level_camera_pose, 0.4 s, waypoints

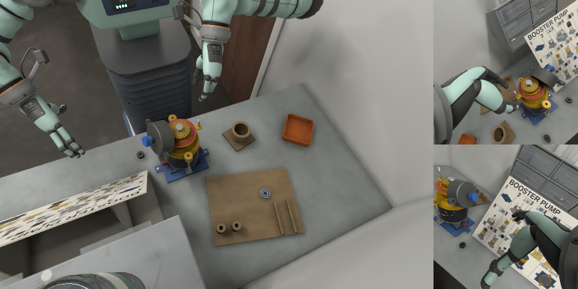R -296 529 292, 29 94 16, 49 0 -87, 81, tips 12 -30 90, 18 110 90, 3 110 92. L -5 467 383, -31 95 -10, -31 0 95, 23, tips 12 -15 105, 13 -64 106, 5 -37 62. Base. Camera 760, 7 89 45, 100 -8 0
R426632323529594516549500413081t500500500i500500500m500500500 L499617346469595490469500595023t500500500i500500500m500500500 B500500500

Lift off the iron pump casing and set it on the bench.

R432633322543589514554487417081t501509508i500493505m500495504
